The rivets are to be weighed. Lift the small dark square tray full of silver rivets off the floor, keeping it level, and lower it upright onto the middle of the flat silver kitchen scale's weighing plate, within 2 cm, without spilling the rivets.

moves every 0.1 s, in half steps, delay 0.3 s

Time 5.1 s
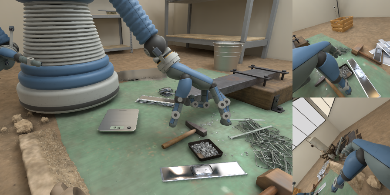C523 R365541431587525458456504411154t526483696i537667699m507668700r478668694e285433474 L544582390503592461400503499154t526518696i541333699m511332700r482436607e451434438

hold
hold
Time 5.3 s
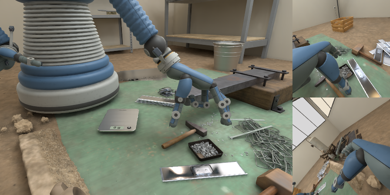C523 R365541431587525458456504411154t526483696i537667699m507668700r478668694e285433474 L544582390503592461400503499154t526518696i541333699m511332700r482436607e451434439

L500490503
L502488504
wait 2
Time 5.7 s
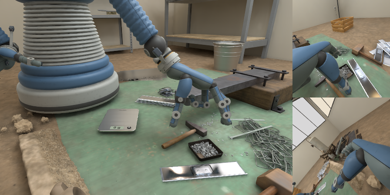C523 R365541431587525458456504411154t526483696i537667699m507668700r478668694e285433474 L544582390503592461400503499154t526518696i541333699m511332700r482436607e451435439

hold
hold
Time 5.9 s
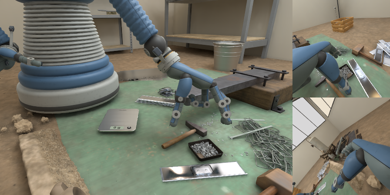C523 R365541431587525458456504411154t526483696i537667699m507668700r478668694e285433474 L544581391503592461400503499154t526518696i541333699m511332700r482436607e451434438

hold
R500500500 L499496501
R500502500 L499498501
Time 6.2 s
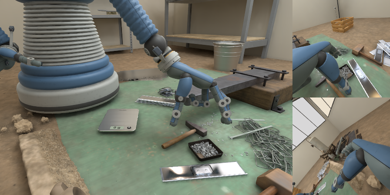C523 R365541431587525458456504411154t526483696i537667699m507668700r478668694e285433474 L544581391503592461400503499154t526518696i541333699m511332700r482436607e451434438

hold
hold
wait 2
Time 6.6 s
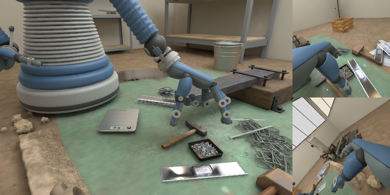C523 R365542431587525458456504410154t526483696i537667699m507668700r478668694e285434474 L544581391503592461400503499154t526518696i541333699m511332700r482436607e451434438

R499496501e497502494 L500498500e499508501
R499494501e492504488 L501506501e499516501
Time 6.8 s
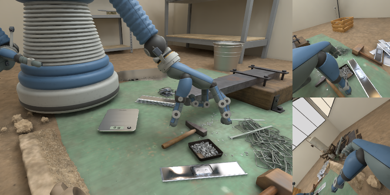C523 R365542431587525458456504411154t526483696i537667699m507668700r478668694e285434474 L544581391503592461400503499154t526518696i541333699m511332700r482436607e451434438

Re488508481 L501516501e499528501
Re485510475 L500528503e499536501
Re483514474 L499534501e500544503
